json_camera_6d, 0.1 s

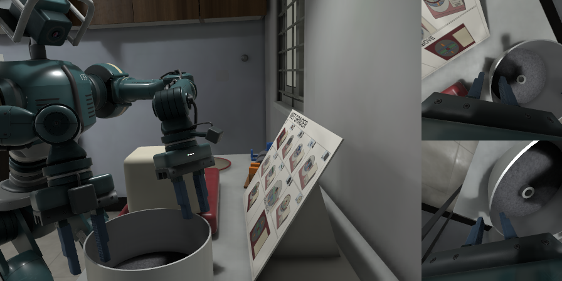R -184 181 495, 22 98 1, 74 -18 65, 35. L -29 133 634, 22 98 0, -74 17 -65, 33. Base. Camera 379, -5 -98 -20
{"right": {"position": [-0.184, 0.181, 0.495], "rotation": [-0.632, 0.133, 0.763, 0.743, -0.176, 0.646], "gripper": 0.035}, "left": {"position": [-0.029, 0.133, 0.634], "rotation": [0.637, -0.142, -0.758, -0.738, 0.170, -0.652], "gripper": 0.033}, "base": [0.000, 0.000, 0.000]}

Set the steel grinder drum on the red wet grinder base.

{"right": {"position": [-0.184, 0.195, 0.497], "rotation": [-0.631, 0.135, 0.764, 0.743, -0.177, 0.646], "gripper": 0.035}, "left": {"position": [-0.029, 0.155, 0.637], "rotation": [0.636, -0.144, -0.758, -0.739, 0.169, -0.652], "gripper": 0.033}, "base": [0.000, 0.000, 0.000]}
